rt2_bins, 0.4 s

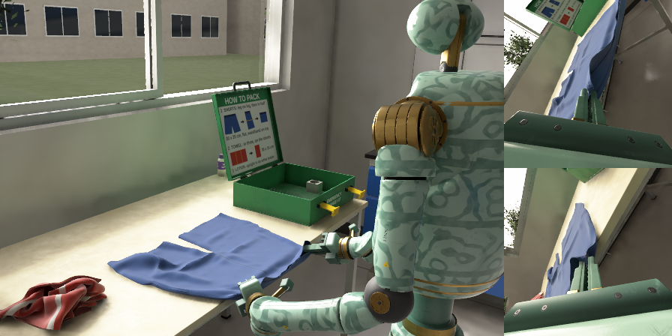R 419 -147 23, 95 0 -31, -24 -64 -73, 3. L 423 188 27, 74 -64 -22, -38 -11 -92, 4. Base. Camera -238 1140 684, 55 -79 -27, -82 -57 3

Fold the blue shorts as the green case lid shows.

0 128 128 128 128 128 128 243 128 128 128 128 128 128 248 128 128 128
